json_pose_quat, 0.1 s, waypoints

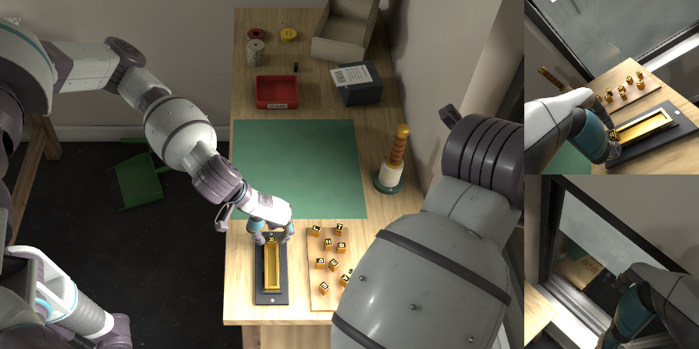R 756 -277 590, 0 0 -100, 100 0 0, 119, tips 21 -14 152, 30 130 154, 6 130 155. L 507 116 53, 2 -1 -100, -100 8 -2, 16, tips 22 -33 153, 23 -83 155, 9 -55 89. Base. Camera 344 -610 1244, 12 61 -78, 98 -18 1
{"right": {"position": [0.756, -0.277, 0.590], "rotation": [0.000, 0.707, 0.708, -0.001], "gripper": 0.119, "thumb": [0.021, -0.014, 0.152], "index": [0.030, 0.130, 0.154], "middle": [0.006, 0.130, 0.155]}, "left": {"position": [0.507, 0.116, 0.053], "rotation": [0.002, -0.678, 0.735, -0.009], "gripper": 0.016, "thumb": [0.022, -0.033, 0.153], "index": [0.023, -0.083, 0.155], "middle": [0.009, -0.055, 0.089]}, "base": [0.000, 0.000, 0.000]}

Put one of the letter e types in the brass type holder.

{"right": {"position": [0.756, -0.276, 0.591]}, "left": {"position": [0.508, 0.115, 0.063], "rotation": [0.004, -0.677, 0.735, -0.012], "gripper": 0.017, "index": [0.023, -0.084, 0.154], "middle": [0.009, -0.055, 0.090]}, "base": [0.000, 0.000, -0.001]}
